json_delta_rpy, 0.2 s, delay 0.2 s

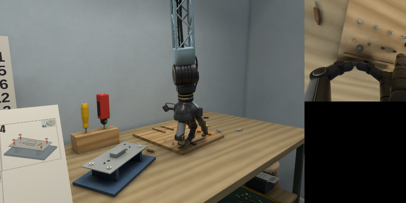R 541 -286 35, -2 -11 -99, -17 -98 12, 6, tips 0 -17 158, 30 118 163, 0 12 160, -30 113 166. Camera 296 537 349, 43 -89 -17, -90 -43 -2

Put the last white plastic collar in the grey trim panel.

{"arm": {"position": {"x": 21.3, "y": 19.2, "z": 27.4}, "rotation": {"roll": -0.1, "pitch": 0.2, "yaw": 1.4}, "grip": 0.00, "index": {"index_x": 0.0, "index_y": -1.1, "index_z": 0.8}, "ring": {"ring_x": 0.0, "ring_y": -1.0, "ring_z": 1.3}}}
